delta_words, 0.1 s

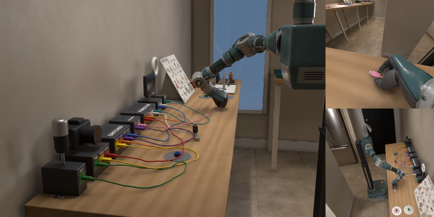R 324 440 1945, 17 85 49, 94 1 -34, 5, tips 16 32 123, 16 60 124, 7 44 66, -10 40 59, -21 39 53. Base. Camera 454, 0 23 97, 100 2 0

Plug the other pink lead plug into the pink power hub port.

R right 1 up 6 tipaway 0 close 5t502527490i504475489m500500498r500501498l500501499 B500500500
